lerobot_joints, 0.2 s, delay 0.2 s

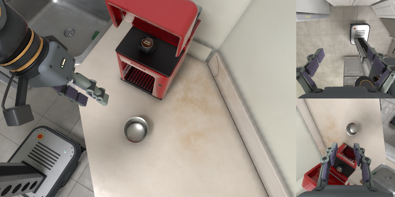R joints 15 122 109 101 -95 -9, 396 -493 1323, 10 -39 -92, -37 84 -39, 44. L joints 25 147 121 150 -88 17, 308 302 1356, 0 0 -100, 0 -100 0, 106. Torso joints 808. Camera 328 -649 1688, 33 12 -94, 48 -88 5
{"right_j1.pos": 15.2, "right_j2.pos": 121.8, "right_j3.pos": 109.1, "right_j4.pos": 101.0, "right_j5.pos": -95.1, "right_j6.pos": -8.9, "right_grip.pos": 41, "left_j1.pos": 25.0, "left_j2.pos": 146.7, "left_j3.pos": 121.2, "left_j4.pos": 150.1, "left_j5.pos": -88.2, "left_j6.pos": 16.5, "left_grip.pos": 100, "t1.pos": 808.3}

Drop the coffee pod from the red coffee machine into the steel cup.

{"right_j1.pos": 10.4, "right_j2.pos": 123.2, "right_j3.pos": 117.1, "right_j4.pos": 85.9, "right_j5.pos": -87.0, "right_j6.pos": -14.0, "right_grip.pos": 41, "left_j1.pos": 25.0, "left_j2.pos": 146.7, "left_j3.pos": 121.2, "left_j4.pos": 150.1, "left_j5.pos": -88.2, "left_j6.pos": 16.5, "left_grip.pos": 100, "t1.pos": 808.3}
